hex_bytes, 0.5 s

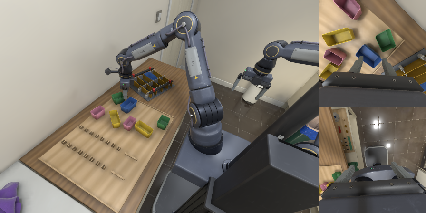R 498 411 581, 0 100 0, 90 0 -43, 110. L -113 580 666, 0 100 0, -7 0 100, 56. Base. Camera 695, 10 70 71, 99 -15 0

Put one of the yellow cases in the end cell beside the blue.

800800800800800800000AED2DE7FD8017FE4937D2800800800
